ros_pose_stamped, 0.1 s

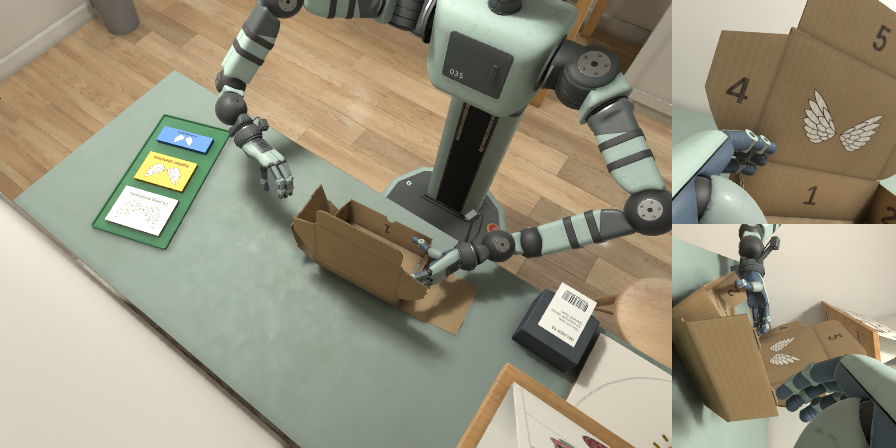R 562 -236 974, 45 40 -80, -6 90 42, 58, tips 13 4 105, 18 75 105, 4 75 106, -11 75 102. L 527 84 926, 22 -94 -27, -97 -18 -16, 81, tips 13 21 97, 18 -100 98, 3 -100 99, -10 -100 96. Base. Camera 952 234 1878, -38 -30 -88, -58 82 -3
right_pose: {position: {x: 0.5619, y: -0.2364, z: 0.9742}, orientation: {x: 0.021, y: 0.948, z: 0.217, w: 0.230}}
right_gripper: {position: 0.0581}
right_thumb: {thumb_x: 0.0126, thumb_y: 0.0040, thumb_z: 0.1046}
right_index: {index_x: 0.0179, index_y: 0.0746, index_z: 0.1053}
right_middle: {middle_x: 0.0039, middle_y: 0.0748, middle_z: 0.1057}
right_ring: {ring_x: -0.0106, ring_y: 0.0751, ring_z: 0.1021}
left_pose: {position: {x: 0.5272, y: 0.0840, z: 0.9258}, orientation: {x: 0.583, y: -0.544, z: 0.503, w: 0.335}}
left_gripper: {position: 0.0806}
left_thumb: {thumb_x: 0.0127, thumb_y: 0.0210, thumb_z: 0.0975}
left_index: {index_x: 0.0180, index_y: -0.0998, index_z: 0.0981}
left_middle: {middle_x: 0.0033, middle_y: -0.1005, middle_z: 0.0990}
left_ring: {ring_x: -0.0101, ring_y: -0.1000, ring_z: 0.0960}
base: {forward: 0.0000, left: 0.0000, turn_left: 0.000}

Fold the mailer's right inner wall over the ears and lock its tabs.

right_pose: {position: {x: 0.5628, y: -0.2362, z: 0.9735}, orientation: {x: 0.021, y: 0.948, z: 0.218, w: 0.229}}
right_gripper: {position: 0.0582}
right_thumb: {thumb_x: 0.0128, thumb_y: 0.0033, thumb_z: 0.1045}
right_index: {index_x: 0.0179, index_y: 0.0745, index_z: 0.1050}
right_middle: {middle_x: 0.0039, middle_y: 0.0746, middle_z: 0.1057}
right_ring: {ring_x: -0.0106, ring_y: 0.0753, ring_z: 0.1021}
left_pose: {position: {x: 0.5210, y: 0.0860, z: 0.9092}, orientation: {x: 0.596, y: -0.530, z: 0.483, w: 0.361}}
left_thumb: {thumb_x: 0.0116, thumb_y: 0.0213, thumb_z: 0.0975}
left_index: {index_x: 0.0179, index_y: -0.0990, index_z: 0.0978}
left_middle: {middle_x: 0.0032, middle_y: -0.1005, middle_z: 0.0991}
left_ring: {ring_x: -0.0202, ring_y: -0.0973, ring_z: 0.0974}
